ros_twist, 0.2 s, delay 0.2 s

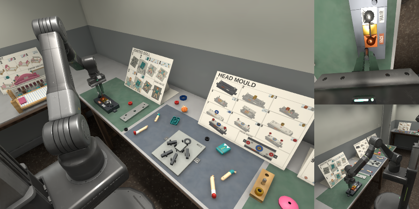R 394 510 76, 1 0 -100, -100 1 -1, 11. Base. Camera 35 -532 687, 50 62 -60, 72 -69 -11

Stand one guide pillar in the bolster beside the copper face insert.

twist: {linear: {x: 0.000, y: 0.001, z: -0.025}, angular: {x: 0.00, y: 0.00, z: 0.00}}
gripper: {position: 0.000}
cmd_vel: {linear: {x: 0.000, y: 0.000}, angular: {z: 0.00}}
